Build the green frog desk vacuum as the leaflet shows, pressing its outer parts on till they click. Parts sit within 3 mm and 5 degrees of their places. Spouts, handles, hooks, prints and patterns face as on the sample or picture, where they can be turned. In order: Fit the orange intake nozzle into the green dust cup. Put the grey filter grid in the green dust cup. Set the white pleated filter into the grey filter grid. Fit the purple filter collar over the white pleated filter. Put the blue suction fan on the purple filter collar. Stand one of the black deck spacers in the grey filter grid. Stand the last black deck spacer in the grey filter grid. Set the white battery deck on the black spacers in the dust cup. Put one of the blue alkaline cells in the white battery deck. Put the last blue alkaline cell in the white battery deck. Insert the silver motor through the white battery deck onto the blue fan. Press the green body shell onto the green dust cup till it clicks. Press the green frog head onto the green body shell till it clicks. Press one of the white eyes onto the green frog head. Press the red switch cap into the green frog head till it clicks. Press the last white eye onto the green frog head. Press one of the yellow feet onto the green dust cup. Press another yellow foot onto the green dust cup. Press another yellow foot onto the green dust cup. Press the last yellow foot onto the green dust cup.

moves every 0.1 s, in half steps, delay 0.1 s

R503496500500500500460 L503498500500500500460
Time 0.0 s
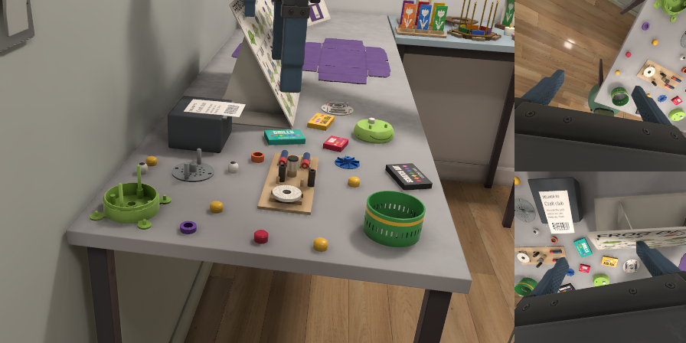C526 R499554551500600500497500600110e595513633 L509542400500600500496500600110e602504315

R512502492500504500460 L502504512500500500460
R525510484500508500460 L502512527500500500460
R544522471500516500460 L500524550500500500462
R562532458500524500460 L498536572
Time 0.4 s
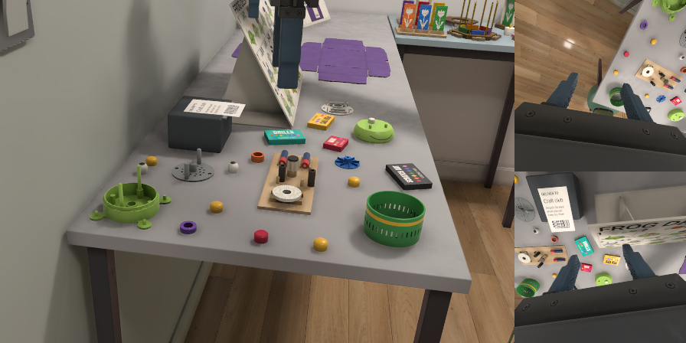C526 R502556549500600500501500600060e596514633 L509544404500600500496500600069e601504316

R574540451500528500479 L499542585e448516550
R580542448500528500500 L498546591e446510556
R581542447500528500500 L499546592
R581542444499530498500 L499546592
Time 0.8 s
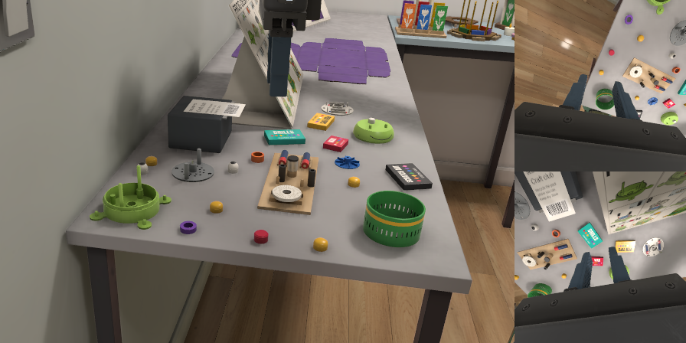C526 R518565538500600501522499598028e598517636 L508555422500600500496500600042e592506325

R581542444499530498500e491512492 L498548593
R581542444500530500500 L498550593
R580540446500530500500 L498546591e449522570
R581542444499530498500 L498546591e450518574
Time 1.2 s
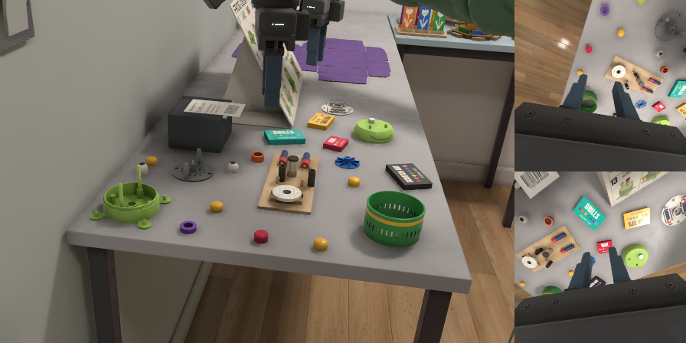C526 R537576525500600501546500589028e597520635 L508567446501600500496500600042e579511341

R581544444497530500500 L498546591
R580542446500530500500 L498548591
R572538449500526500500 L500546589
R565534453500524500500 L498546591e457532586
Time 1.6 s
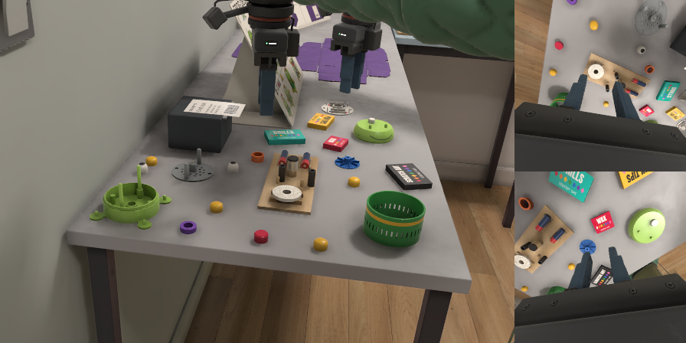C526 R552585514500600500562500578028e595523633 L507577464501600499496501600042e572514352

R551524465500518500500 L497546589e463526583
R537516476499512498500 L499548592
R522508486499508498500 L500550589
R509500492 L500552587
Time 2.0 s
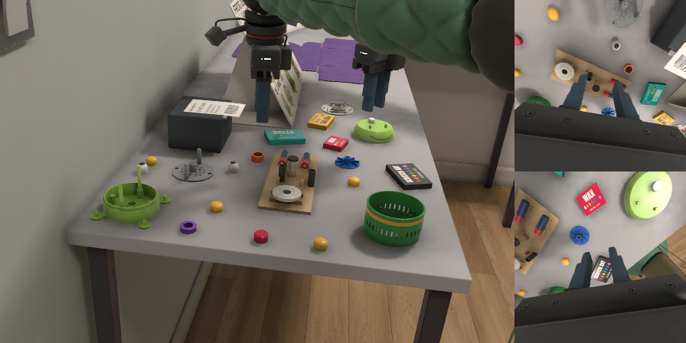C526 R562590508500600500572500570028e591527630 L506588484501600500497501600042e564519370

L499552577e476538583
L499548561
L501542538
L503536519
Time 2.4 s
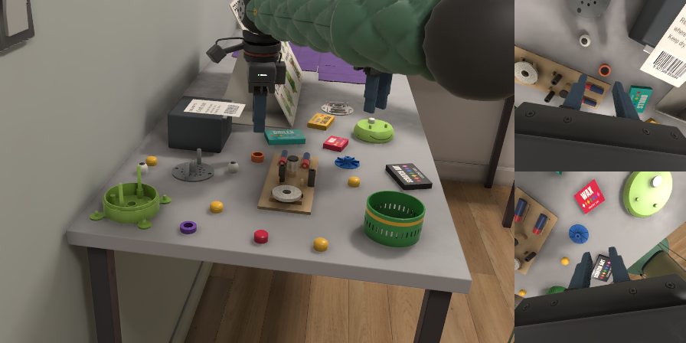C526 R562591508500600500572500569028e591527629 L506600500501600499496501600042e559526385

L501520504
hold
hold
hold
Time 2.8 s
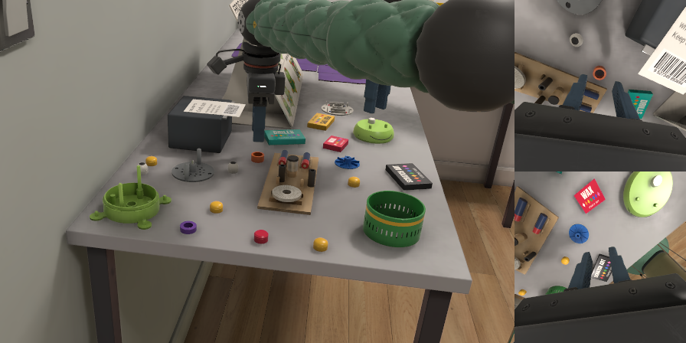C526 R562590507500600500572500569028e591527629 L505604501500600500496500600042e559530388

hold
hold
R505496496 L505494496
hold
hold
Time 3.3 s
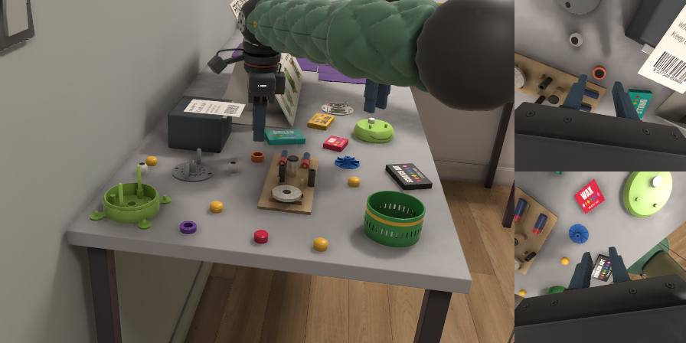C526 R562590507500600500572500569028e591527629 L506603501500600500496500600042e559529387

hold
L502512499
L503530497
L503542497e499528511
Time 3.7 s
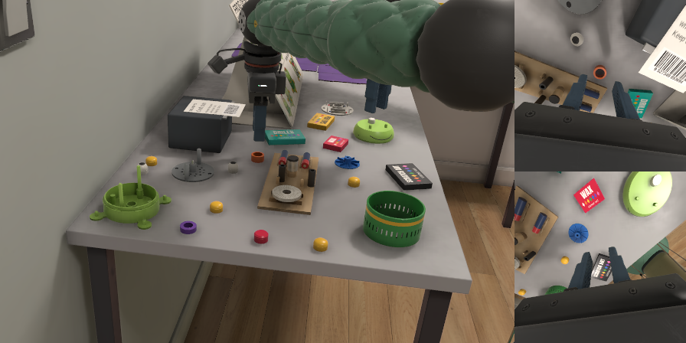C526 R562590507500600500572500569028e591527629 L506604501500600500496500600042e559530387

L503540497
L502534499
L502528499
L503516497
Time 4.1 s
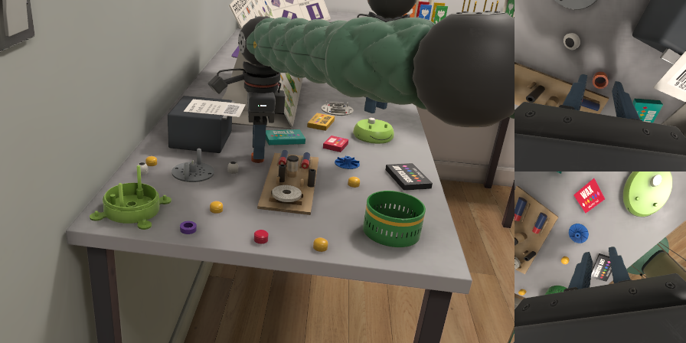C526 R562590507500600500572500569028e591527629 L506614501500600500496500600042e559534388

hold
L502496499
L502496499500500500460
L502498499500500500460
L502498499500500500460
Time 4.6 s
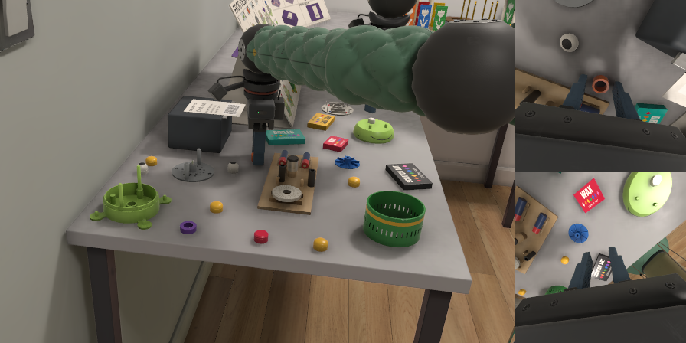C526 R562590507500600500572500569028e591527629 L506616501500600500497500600042e559536388

L502498499500500500460
hold
hold
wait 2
L500478497501498502500
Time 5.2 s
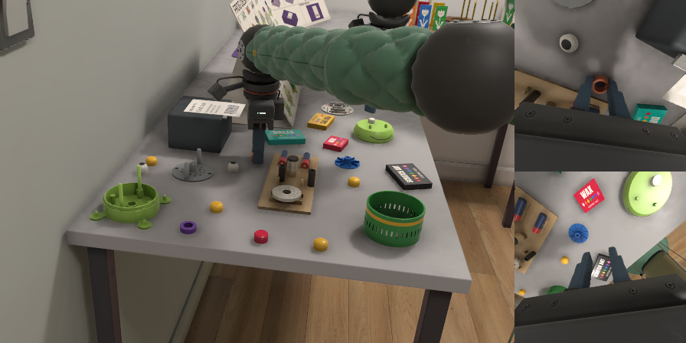C526 R562590507500600500572500569028e591527629 L506616501501600500497500600024e559536388

L496456493
L479440476500494500500
L461436457499490498500
L445446442500488500500e501478489
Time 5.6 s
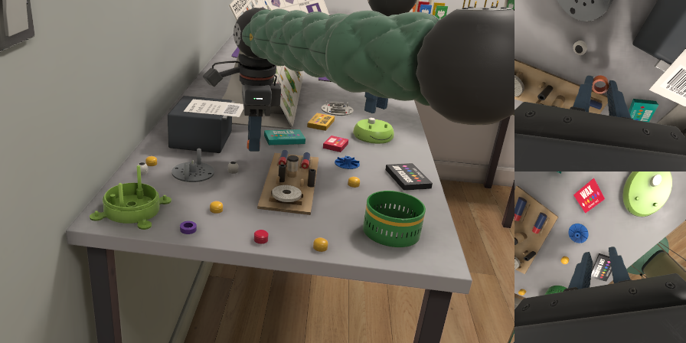C526 R562590507500600500572500569028e591527629 L502607498500600500493500600024e559533386

L436458431500488500500
L431466428500490500500
L427472426500490500500
L430476426498488501500
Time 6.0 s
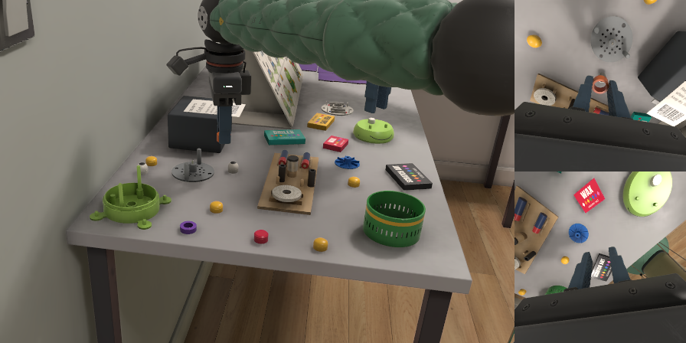C526 R562590507500600500572500569028e591528629 L488599483501600500485500599024e560528381

L430478426500488503500e497500505
L429478429501488502500e496498511
L428478427500488500500
L428484424498488501500
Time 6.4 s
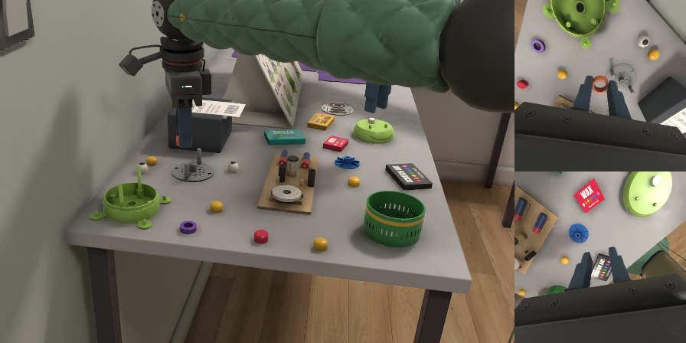C526 R562590507500600500572500569028e591527629 L471595467501600500476500597024e561526378

L430488426500488503500
L439498434501490502500
L452506446500492500500
L472518466498494501500e488518539
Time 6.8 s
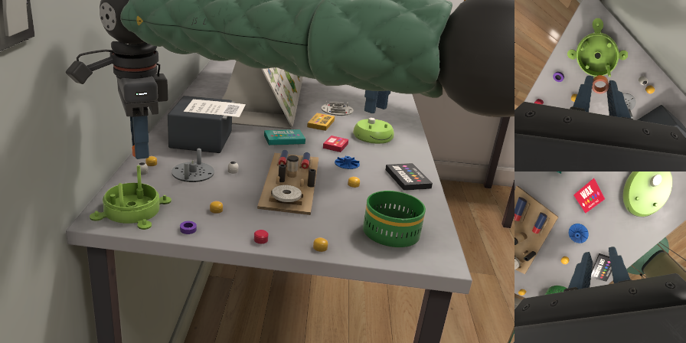C526 R562590507500600500572500569028e591527630 L456594453501600501468500595024e561527379

R502496499 L488522486
L500514497
hold
hold
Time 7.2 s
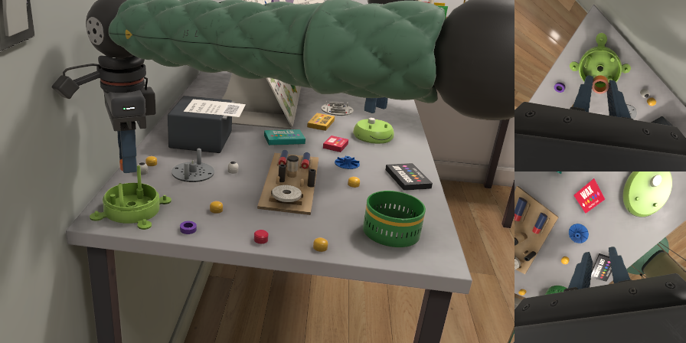C526 R562590507500600500572500569028e591527630 L453598450500600500466500594024e560529381

hold
L503510497
L504524499
L503532500
L502532499
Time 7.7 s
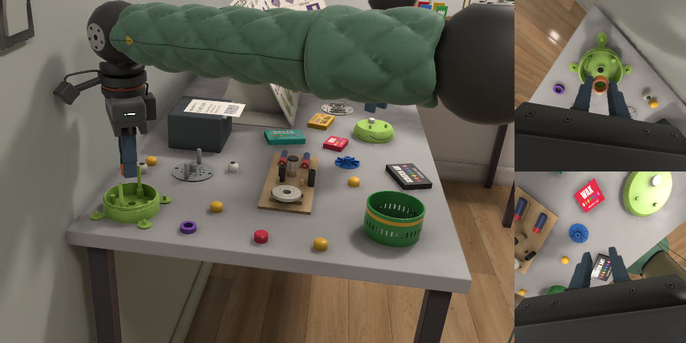C526 R562590507500600500572500569028e591527630 L454601450500600500466500594024e560531381

L503532497
L503532497
L503528497
L503524497
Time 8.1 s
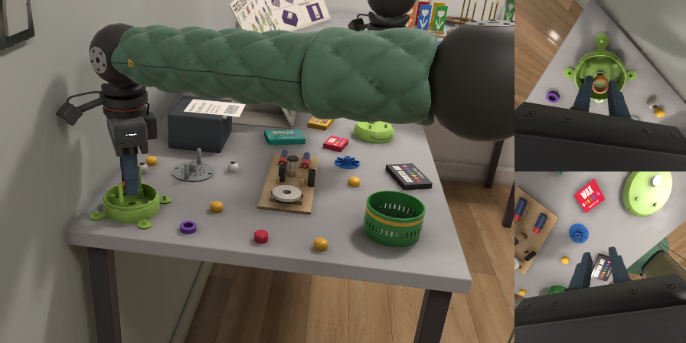C526 R562590507500600500572500569028e591527630 L454609450500600500466500594024e560535382

L504512499
hold
L502496499
Le493506529
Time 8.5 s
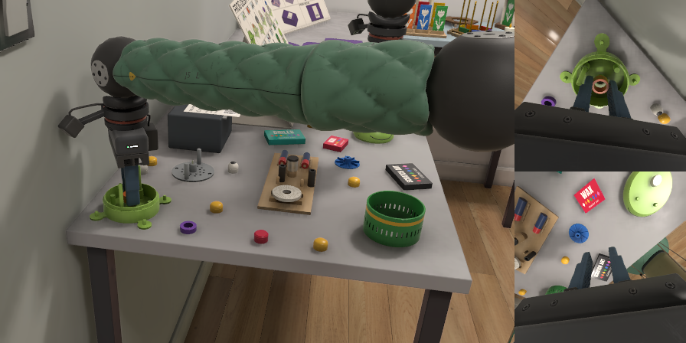C526 R562590507500600500572500569028e591527630 L454612450500600500466500594024e560537382

hold
hold
L504500499
L504502499
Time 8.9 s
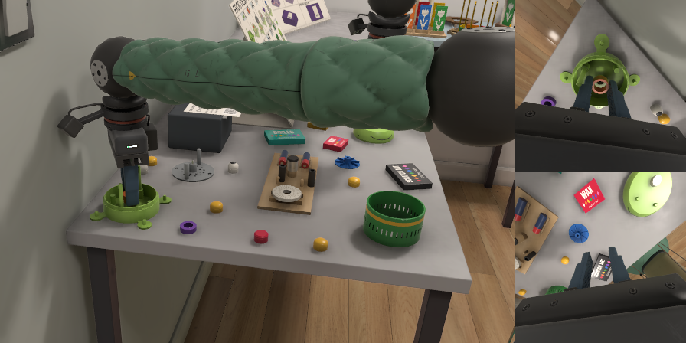C526 R562590507500600500572500569028e591527630 L454612450500600500466500594024e560536382

L503504497
L500504497
L502504496
L505500496
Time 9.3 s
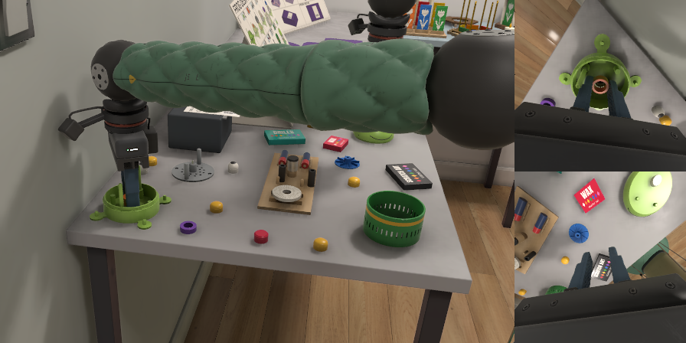C526 R562590507500600500572500569028e591527630 L454614450500600500466500594024e560537382

L506500498
L506500500
L503500503
L501502502
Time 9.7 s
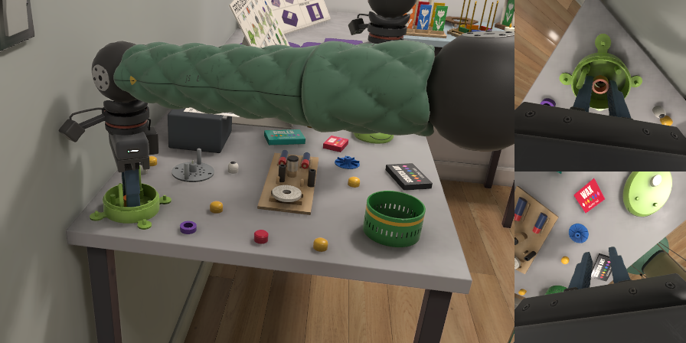C526 R562590507500600500572500569028e591527630 L454614450500600500466500594024e560537382

L502504499
L502502496
L502506496
L503508497
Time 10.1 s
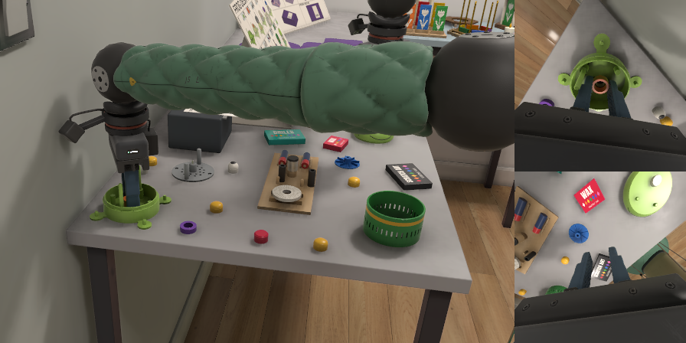C526 R562590507500600500572500569028e591527630 L454614450500600500466500594024e560538383

L503510497
L503512497
L503510497
hold
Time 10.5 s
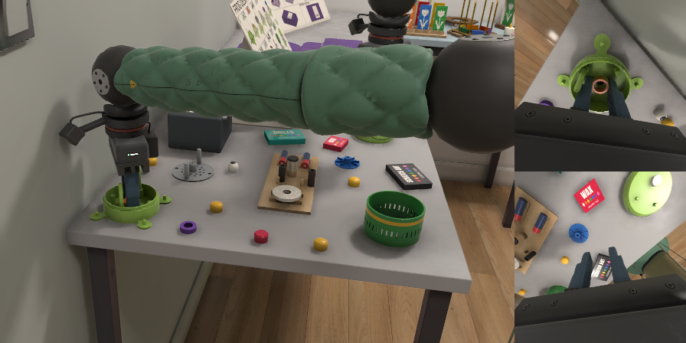C526 R562590507500600500572500569028e591527629 L454615450500600500466500594024e560539383

hold
L503504497
L503500497500500500510
L503500497500500500506
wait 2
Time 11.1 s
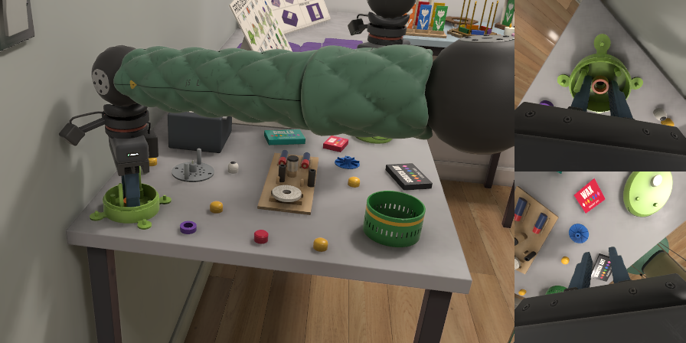C526 R562590507500600500572500569028e591527629 L454616450500600500466500594030e560539383

L504492499
L504476499
L502458499
L502440499e494480521
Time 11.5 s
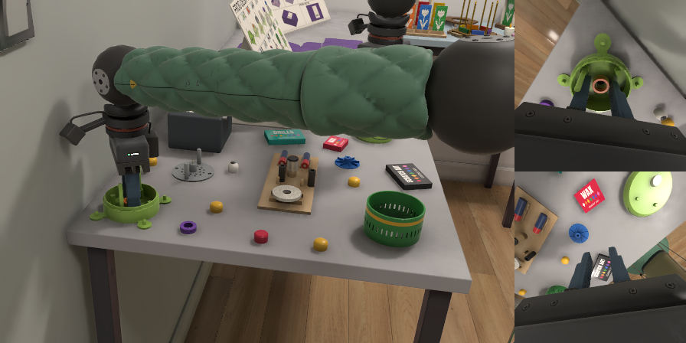C526 R562590507500600500572500569028e591527630 L454614450500600500466500594030e560538382

L504430499e494474518
L509432508500496500500e492478522
L517448523500492500500e495486522
L530462548500486500500
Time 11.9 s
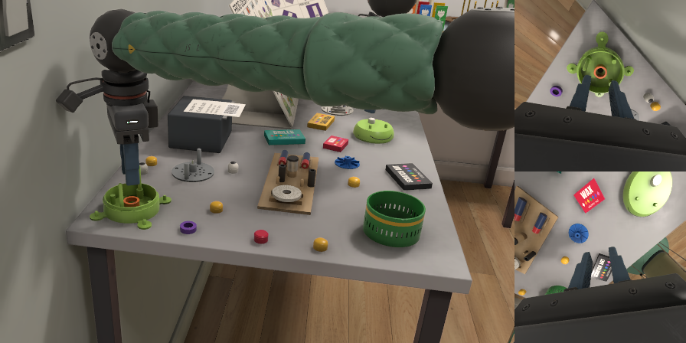C526 R562590507500600500572500569028e591527630 L455600452500600500464500593030e560529381

L544482568500482500500
L550488581500482500500
L553498581502482499495e491508539
L554506583502482499500e491510545
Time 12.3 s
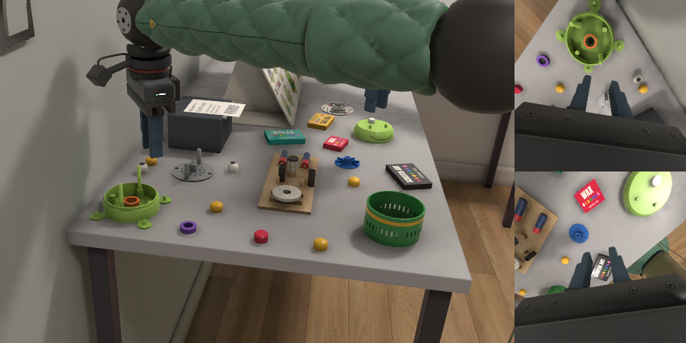C526 R562590507500600500572500569028e591528630 L462596464500600499454501589030e560528383

L552510580500482500500e490514547
L544520565500484500500e491522545
L534524550500486500500
L523526530500490500500
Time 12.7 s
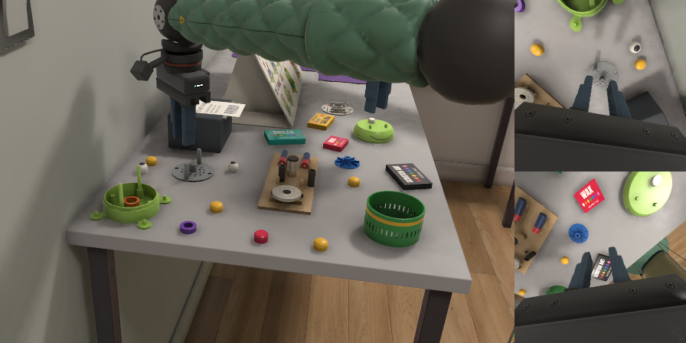C526 R562590507500600500572500569028e591527629 L473599481500600499443501582025e559528388

L510522512
L503512500503498500500
hold
L503496497
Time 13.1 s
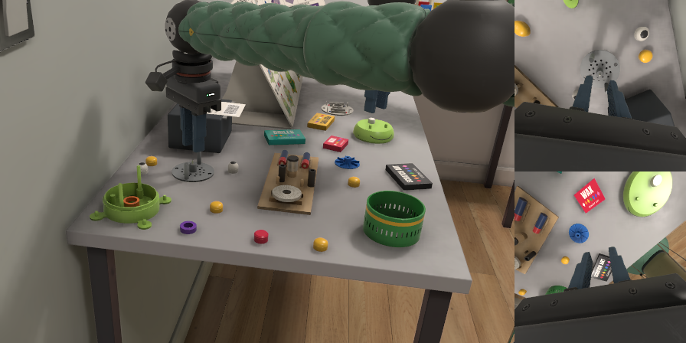C526 R562590507500600500572500569028e591527629 L476605486500600500439500579025e558531390

hold
L503498497
L502510496
L502526496
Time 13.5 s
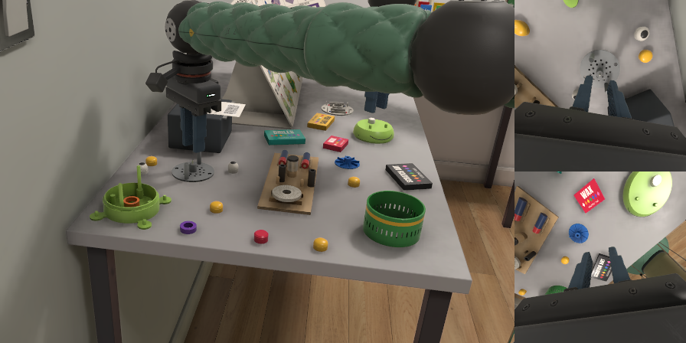C526 R562590507500600500572500569028e591527629 L476605486500600500439500579025e558531390

L502534496
L503536497
L502532499498500501500e496524527
L502524499
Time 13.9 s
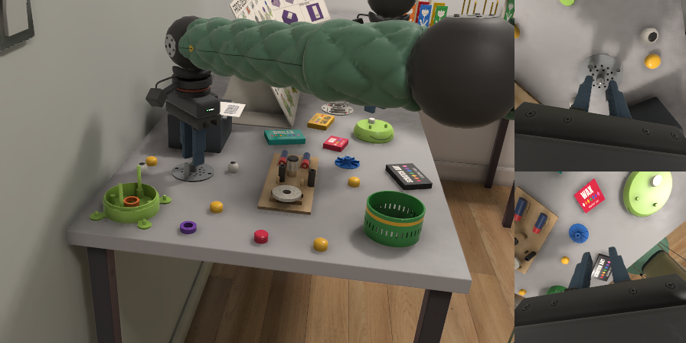C526 R562590507500600500572500569028e591527629 L476613485500600500439500579025e558536391

L503510500
hold
hold
L503496497500500500475
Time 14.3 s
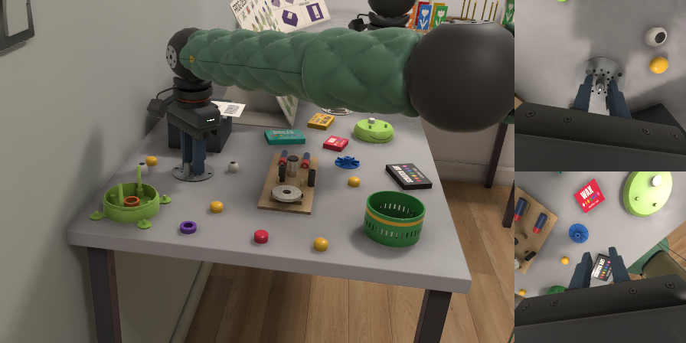C526 R562590507500600500572500569028e591527629 L476616485500600499439500579025e558537391

hold
L502498499
hold
hold
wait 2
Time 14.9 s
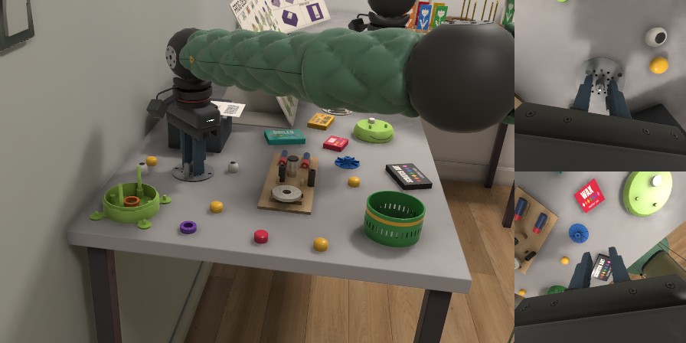C526 R562590507500600500572500569028e591527629 L475616485500600499439501579025e558537391

hold
hold
hold
L503480497500506500500
L502464496500516500500
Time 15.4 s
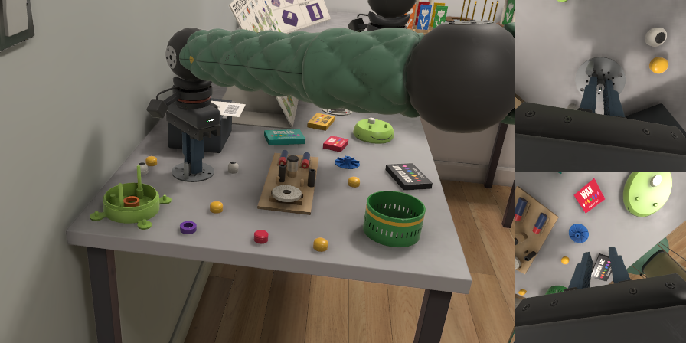C526 R562590507500600500572500569028e591527629 L475616485500600499439501579012e558537391

L498456491500526500500
L493456485500534500500
L490460479500536500500e498490510
L488466473500536500500e500490506
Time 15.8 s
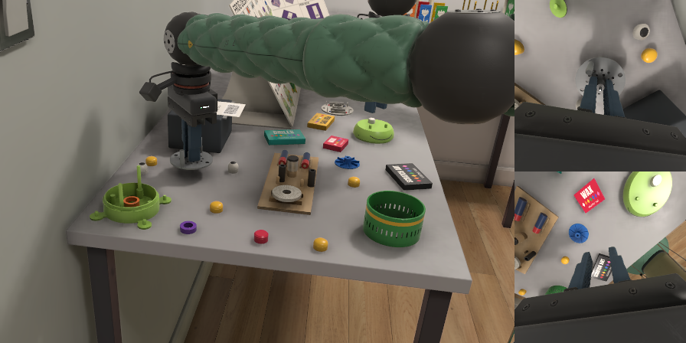C526 R562590507500600500572500569028e591527629 L475608484500600499454501589012e558533390

L485468470500538500500
L484472469502538499500
L483474467500536500500
L483478465500538500500
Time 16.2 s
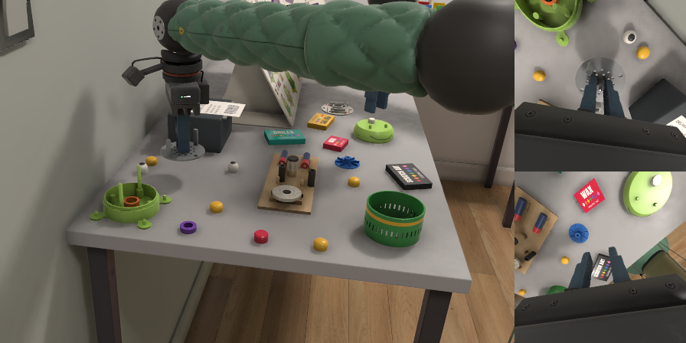C526 R562590507500600500572500569028e591527629 L471602478500600500481500598012e559530387

L483480465500538500500
L483480465500536500500e496500508
L480482464501536502500
L480484464501538502500
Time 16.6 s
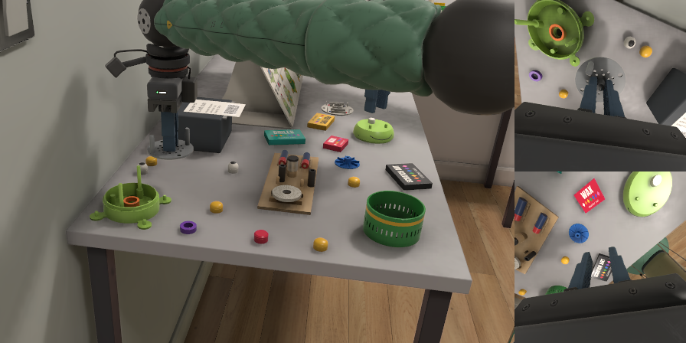C526 R562590507500600500572500569028e591527629 L467598471500600500509500600012e560528384

L482484463500538500500
L481486461500538500500
L481486461498536501500
L481488461498536501500e497506515
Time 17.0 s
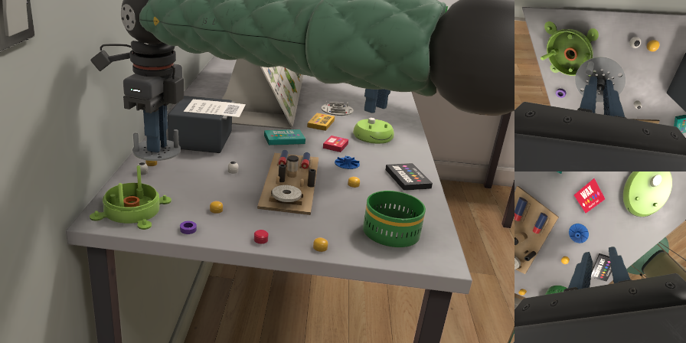C526 R562590507500600500572500569028e591527629 L462595463500600500537500593012e560528382

L482490463500538500500e496504517
L481492461500538500500
L481500461500538500500
L482506466500536500500
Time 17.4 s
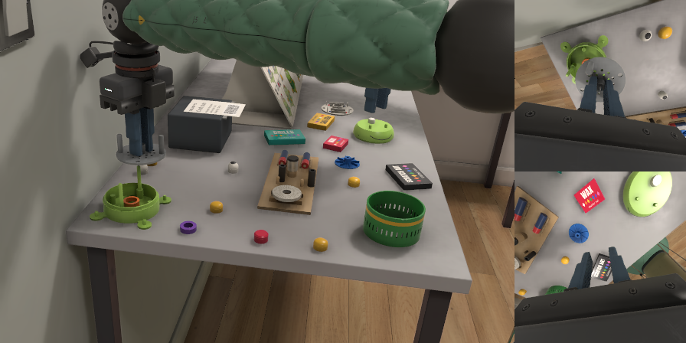C526 R562590507500600500572500569028e591527629 L457594455500600500562500579012e560527380

L489516478500528500500
L497522487498518501500
L502514496
L503502497501502502500
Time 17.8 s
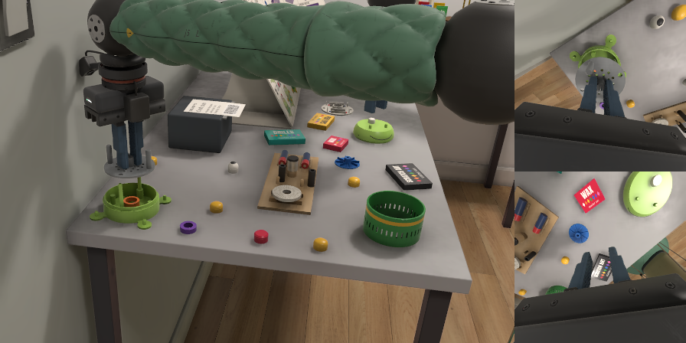C526 R562590507500600500572500569028e591527630 L454598450500600499577500564012e560530380

hold
hold
hold
L502500499500502500500
